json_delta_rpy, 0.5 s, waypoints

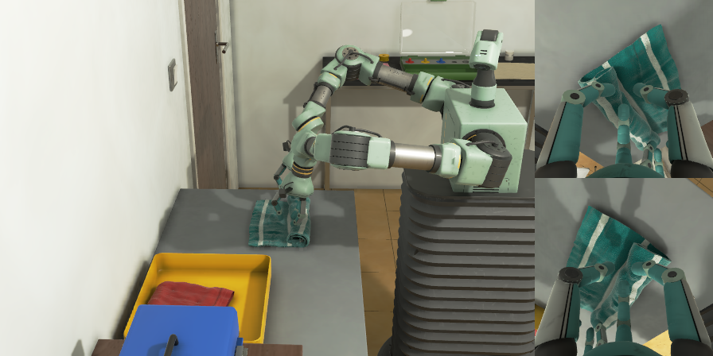R 560 -97 872, 22 0 -97, -97 -2 -22, 27, tips 0 -23 145, 18 11 145, -17 10 145. L 554 70 873, 23 1 -97, 97 4 23, 31, tips 0 24 146, 20 -12 145, -20 -12 145. Base. Camera 445 1838 1891, 9 -89 -45, -100 -8 -2

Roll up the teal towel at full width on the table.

{"right": {"position": {"x": 87.8, "y": -4.2, "z": -20.0}, "rotation": {"roll": -0.5, "pitch": 12.6, "yaw": -1.2}, "grip": 0.27, "thumb": {"thumb_x": 0.0, "thumb_y": -3.6, "thumb_z": 1.4}, "index": {"index_x": 4.8, "index_y": 3.2, "index_z": 1.7}, "middle": {"middle_x": -6.8, "middle_y": 3.6, "middle_z": 1.5}}, "left": {"position": {"x": 89.2, "y": 0.6, "z": -21.0}, "rotation": {"roll": -0.4, "pitch": 13.0, "yaw": -1.0}, "grip": 0.27, "thumb": {"thumb_x": 0.0, "thumb_y": 2.7, "thumb_z": 0.9}, "index": {"index_x": 3.9, "index_y": -2.4, "index_z": 1.3}, "middle": {"middle_x": -3.6, "middle_y": -2.3, "middle_z": 1.3}}}
